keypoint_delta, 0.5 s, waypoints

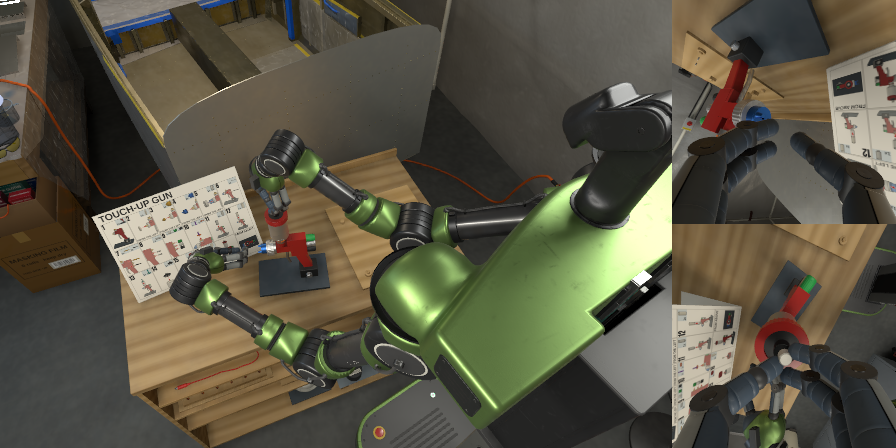R -169 833 702, 0 100 -2, 74 -2 -67, 0, tips 0 -9 144, 12 13 147, -12 3 144. L -282 991 669, 54 54 65, -84 25 49, 11, tips 0 15 146, 12 -13 146, -12 -13 147. Base. Camera 2066, -1 79 61, 100 1 0

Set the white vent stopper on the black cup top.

R481504502528501499535495493t500501500i500495498m500503501 L500500500496501503504499499t500500500i500499500m500500500 B500500500
